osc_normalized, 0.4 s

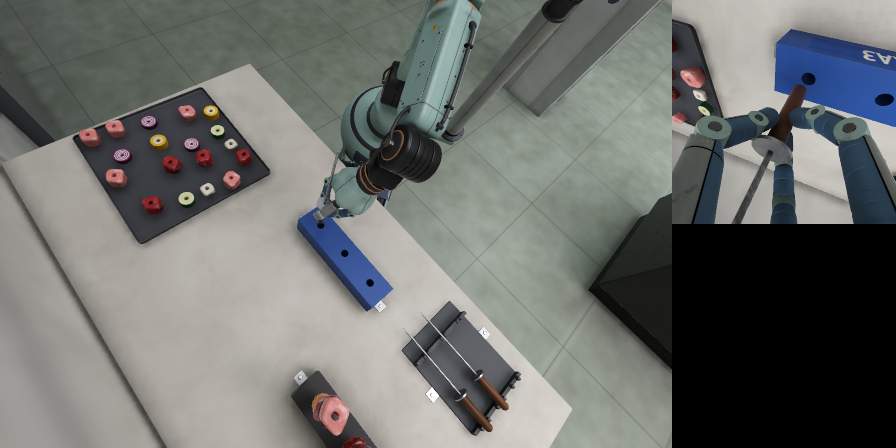R 449 -79 136, 9 -41 -91, 80 57 -17, 13, tips 0 -14 146, 12 8 146, -13 7 146. Base. Camera 773 -45 743, -44 0 -90, -32 93 16

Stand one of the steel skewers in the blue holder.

[0.003, 0.028, -0.138, -0.007, 0.010, 0.000, 1.00, 0.000, 0.000, 0.000, 0.000, 0.000, 0.000, 0.000, 0.000, 0.000, 0.000, 0.000, 0.000]
